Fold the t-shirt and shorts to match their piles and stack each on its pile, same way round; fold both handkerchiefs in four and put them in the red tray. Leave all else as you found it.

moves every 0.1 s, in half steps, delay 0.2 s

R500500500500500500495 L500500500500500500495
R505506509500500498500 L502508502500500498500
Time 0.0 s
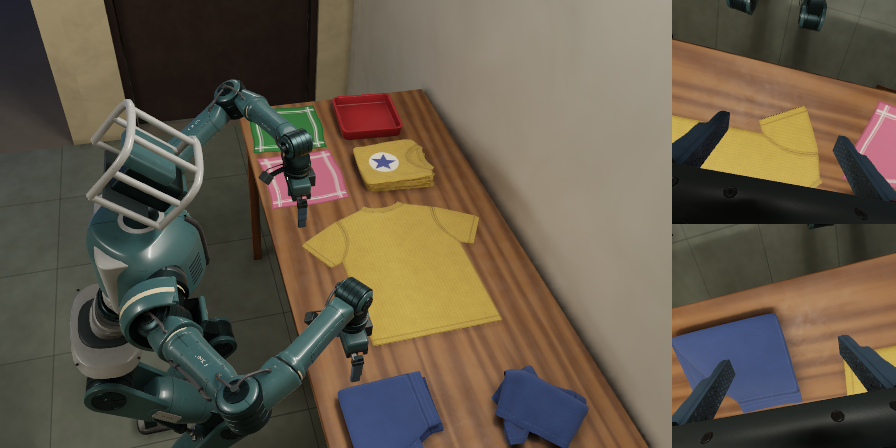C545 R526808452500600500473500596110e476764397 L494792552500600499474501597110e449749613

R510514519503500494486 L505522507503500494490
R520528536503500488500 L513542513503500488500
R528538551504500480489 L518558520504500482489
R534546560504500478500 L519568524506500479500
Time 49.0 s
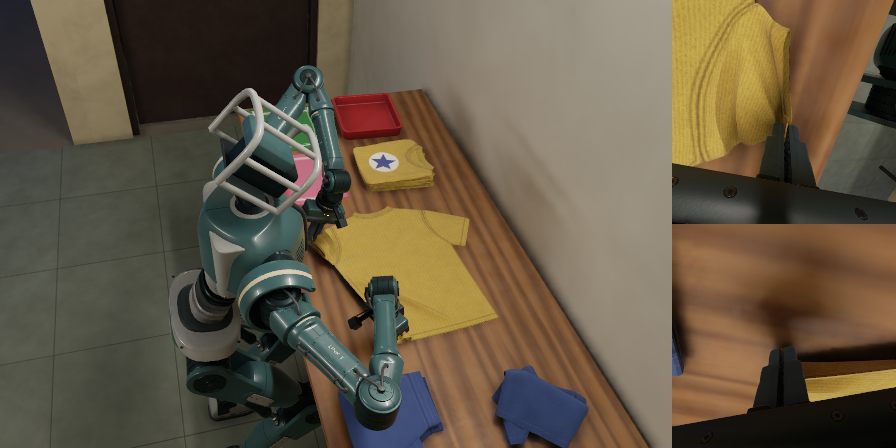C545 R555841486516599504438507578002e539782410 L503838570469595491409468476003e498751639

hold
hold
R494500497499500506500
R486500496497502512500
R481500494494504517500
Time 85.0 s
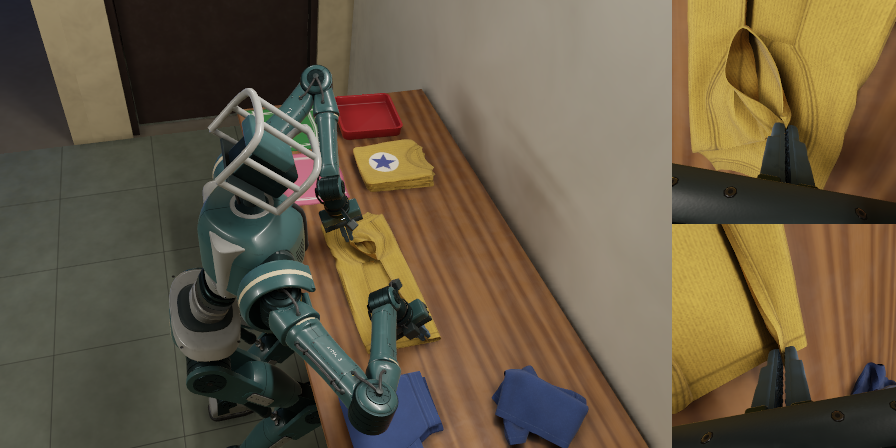C545 R578839489557581515578441521005e537783408 L531837571528596508407529475002e505745630

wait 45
R492504499500500502500 L492504499498500502500e496496500
R484506496500500504500 L484506498497500508500
R479506494499500506500 L478508498497500512500
R477506493497500506500 L476510497497500512500
R480508496 L478510498497500512500
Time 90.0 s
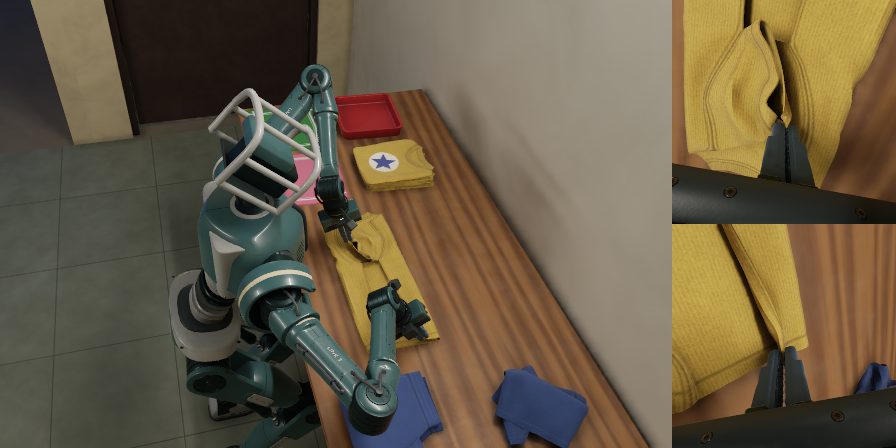C545 R576839489556582515579442521005e536783407 L530838571525597507407526475002e504745630

R484508496500500504500 L482508496499500510500
R490504497 L490504497
hold
hold
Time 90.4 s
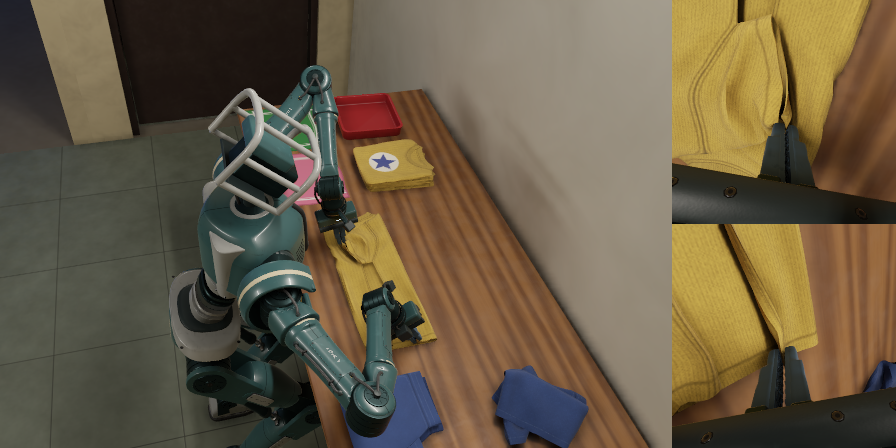C545 R572840488553583514581445522005e535784407 L525840570517598505405518474002e504746631

hold
hold
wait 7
R498500500500500502504 L500500500498500502510
R498500500498500504510 L498500500498500504513
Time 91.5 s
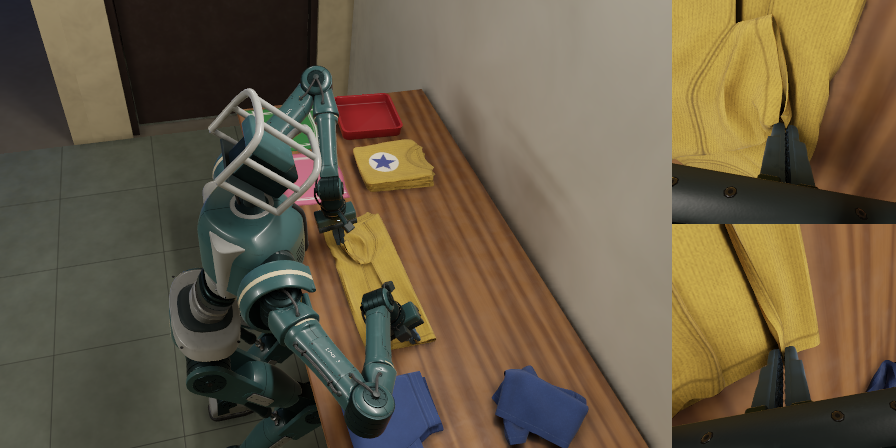C545 R572841488553584514581445521005e535784406 L525840570517598505405518474002e504746631

R498498500
R498498500500500504504 L498500500500502504504
R494498499499500508500 L494500499499500508500
R490500497497500510500 L488500497497500510500
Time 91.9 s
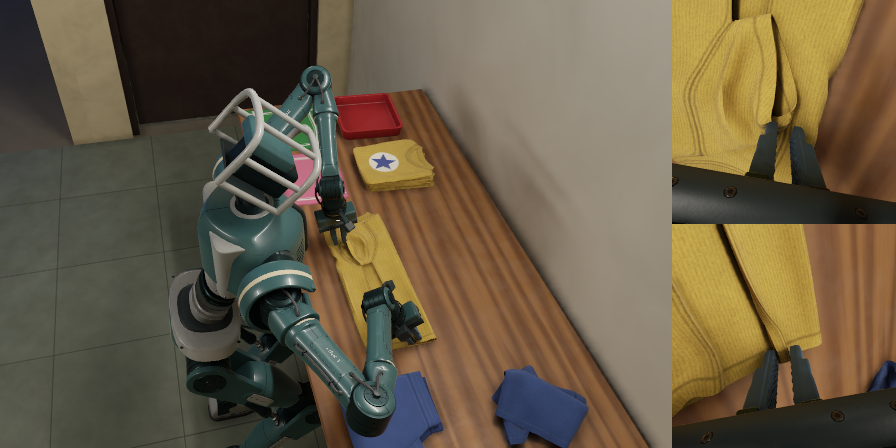C545 R571840488551585514582447522018e535783407 L525840570515599504405515474019e504747632

R480500496496500514500 L482502496497500512500
R471500493496500518500 L476502495496500516500
R469502490496502520500e502488500 L475500493496500518500e499504506
R473500491494502519503 L479498494494500515503e498502504
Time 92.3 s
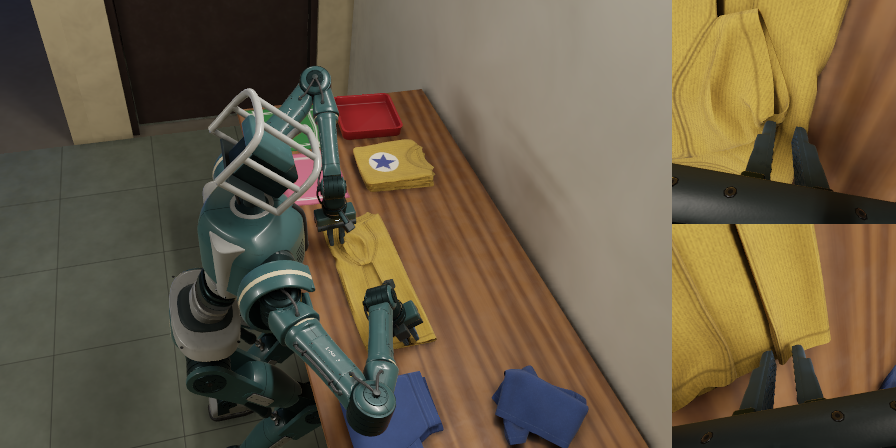C545 R568840487544589512586455523019e536783407 L522840569507600502404507474019e504748632

R478492496496504516500 L482494496497496512500e495500506
R482484498498508514500 L486488500499494506500e491496505
R484476500500510514500 L490478501500492504500
R488468503500510514500 L492470503500492504500
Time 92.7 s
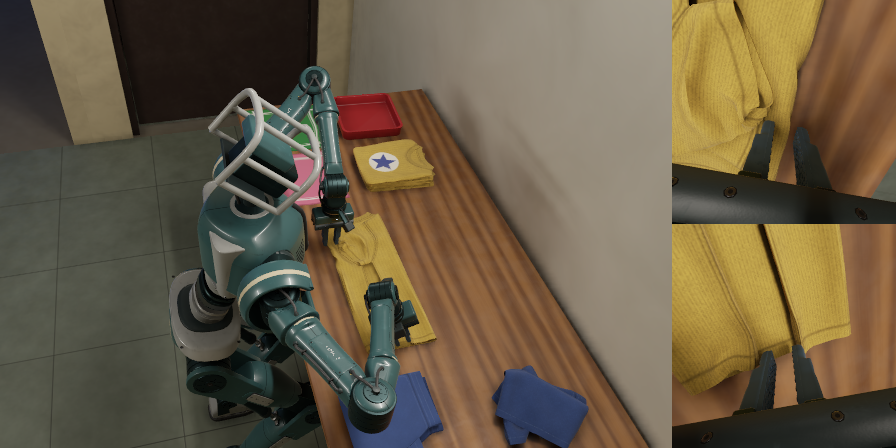C545 R563839486532594508592467522019e536780407 L517839568497600499404497472022e503748633

R489464505498510514500 L494466503500494504500
R491466505499508512500 L494466501500496504500
R496472504499506508500 L496474502500496504500
R498482502 L498484502
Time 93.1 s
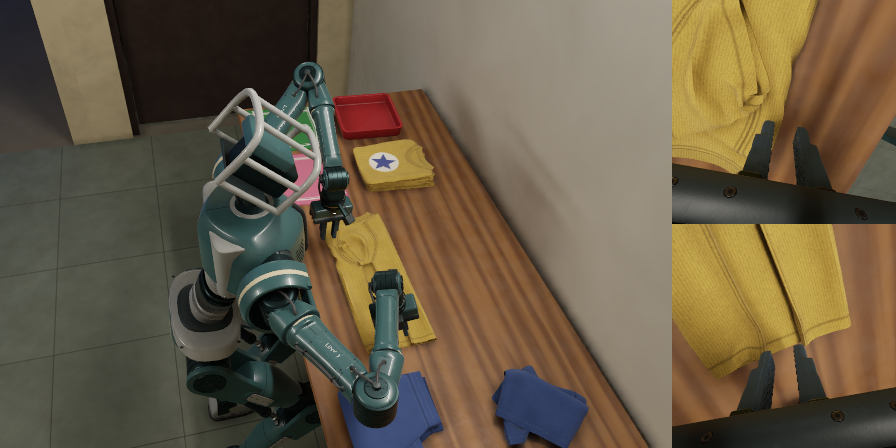C545 R560833486523597506596476515022e538778409 L516833569495600499405495468022e499746635

R498492502500502502500 L500492502
L500498500500498500500
hold
hold
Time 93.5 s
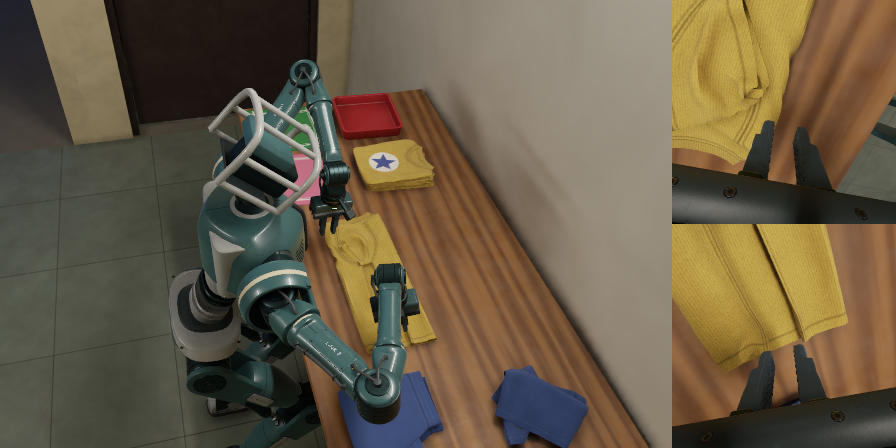C545 R560830487520598505597479513022e539776410 L515830569493600498406493466022e497745636

L500500500
B498504500
B493512500
B488521500
B485527500
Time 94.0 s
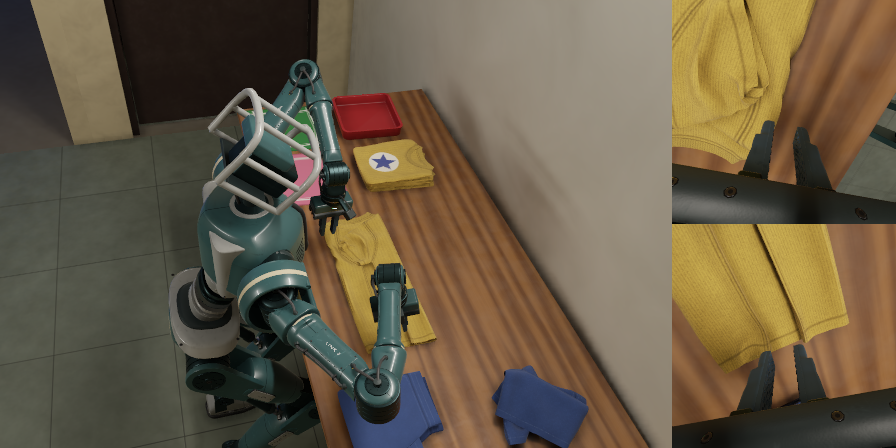C545 R559830487520598505597479513022e538776410 L515830570493600499406493466022e497745636

R500498500 B483530500
B483531500
B484530500
B486525499
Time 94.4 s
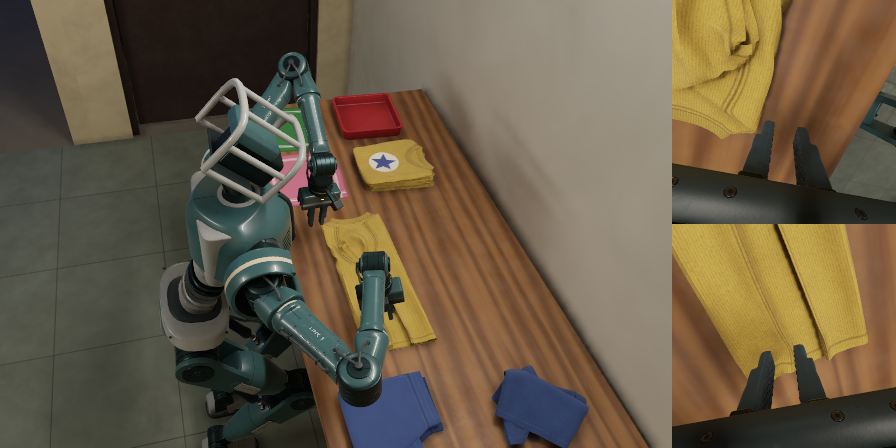C545 R550830497520598505597479513022e530776419 L505830579493600498406493466022e488745645

B489518499
B494510500
hold
hold
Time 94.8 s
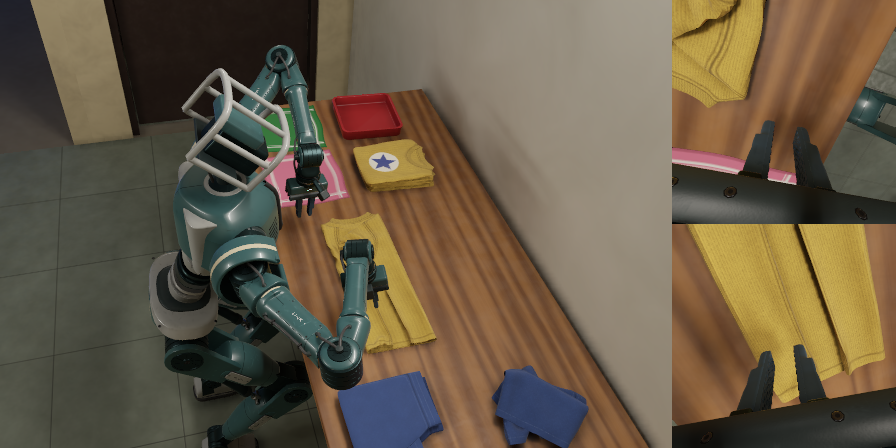C545 R542829505520598505597479513022e521776427 L497830587493600498406493466022e480745654

hold
hold
hold
R497498506500504500500 L504498500500498500500
